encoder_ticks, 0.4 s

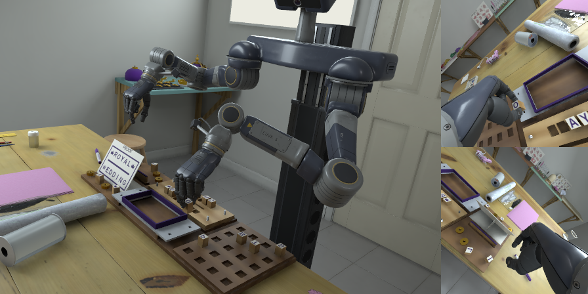R joints 94 79 -74 114 81 -72 8, 415 -360 184, 0 0 -100, 98 18 0, 13, tips 15 27 124, 15 67 126, 7 43 74, -10 40 66, -22 39 60. L joints 29 60 -75 100 28 -91 61, 527 87 96, 0 0 -100, -100 -8 0, 6, tips 15 -31 124, 16 -60 125, 6 -44 66, -9 -41 59, -21 -40 53. Torso joints 487. Base. Camera 1062 742 530, -66 -69 -32, -74 66 10
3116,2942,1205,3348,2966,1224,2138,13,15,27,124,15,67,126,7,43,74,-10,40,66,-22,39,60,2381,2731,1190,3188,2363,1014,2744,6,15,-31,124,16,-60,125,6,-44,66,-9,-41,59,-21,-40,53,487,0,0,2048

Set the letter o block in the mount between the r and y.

3116,2943,1206,3347,2967,1224,2138,12,15,28,124,15,67,126,7,43,74,-10,40,66,-21,39,60,2221,2737,1184,3189,2342,945,2854,0,16,-37,122,17,-54,124,6,-44,64,-10,-42,58,-21,-40,53,487,0,0,2048
